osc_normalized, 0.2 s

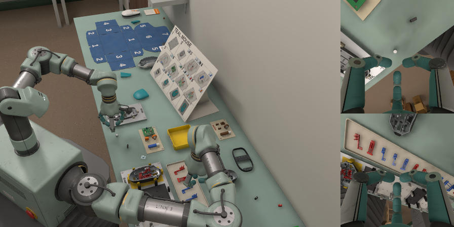R 374 -378 134, 1 0 -100, -65 -76 -1, 13, tips 0 -14 132, 12 7 132, -13 7 133. L 460 95 60, -8 -8 -99, -74 -67 11, 25, tips 0 20 133, 18 -10 133, -18 -10 133. Base. Camera -284 -684 1175, 60 39 -70, 55 -83 1

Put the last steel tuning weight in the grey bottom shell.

[0.000, 0.000, 0.000, 0.000, 0.000, 0.000, 0.82, 0.000, 0.000, 0.000, 0.000, 0.000, 0.000, 0.000, 0.000, 0.000, 0.001, 0.003, 0.003, 0.046, -0.055, 0.005, 0.64, 0.000, 0.000, 0.000, 0.000, 0.000, 0.000, 0.000, 0.000, 0.000, 0.000, 0.000, 0.000]
